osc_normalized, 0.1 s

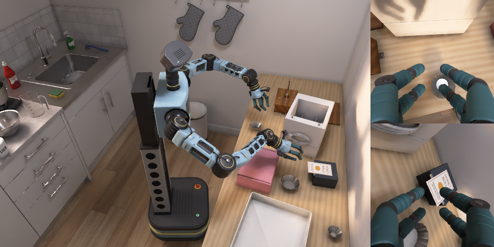R 687 -178 136, 80 -7 -59, 48 -52 71, 22, tips 19 -19 132, 19 19 131, -19 19 131, -19 -19 131. L 572 204 165, 42 -25 -87, -53 -85 -1, 22, tips 18 19 132, 19 -19 131, -19 -19 131, -19 19 131. Base. Camera 209 -1249 1306, -7 76 -65, 100 3 -7

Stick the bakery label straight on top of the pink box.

[-0.002, -0.016, -0.010, -0.100, -0.008, 0.028, 0.61, 0.000, 0.000, 0.000, 0.000, 0.000, 0.000, 0.000, 0.000, 0.000, 0.000, 0.000, 0.000, 0.000, 0.000, 0.000, 0.000, 0.000, 0.000, 0.60, 0.000, 0.000, 0.000, 0.000, 0.000, 0.000, 0.000, 0.000, 0.000, 0.000, 0.000, 0.000, 0.000, 0.000, 0.000]
